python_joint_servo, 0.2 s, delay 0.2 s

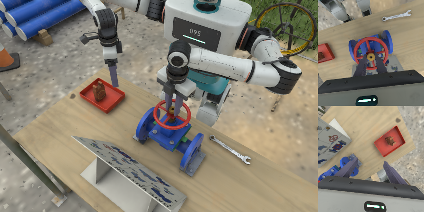R joints 121 55 -104 114 -69 93 108, 394 -240 278, 0 0 -100, -77 -64 0, 100. L joints 108 22 -89 94 -73 96 61, 435 61 284, 0 0 -100, 22 98 0, 29. Torso joints 352. Base. Camera 931 265 962, -55 -29 -78, -50 87 3
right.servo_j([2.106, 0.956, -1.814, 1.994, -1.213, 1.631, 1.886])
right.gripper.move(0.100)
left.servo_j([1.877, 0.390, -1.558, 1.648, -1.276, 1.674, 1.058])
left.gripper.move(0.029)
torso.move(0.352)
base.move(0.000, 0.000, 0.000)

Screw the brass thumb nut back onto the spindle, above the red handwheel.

right.servo_j([2.106, 0.955, -1.814, 1.993, -1.212, 1.631, 1.885])
left.servo_j([1.805, 0.384, -1.474, 1.647, -1.335, 1.736, 0.104])
left.gripper.move(0.000)
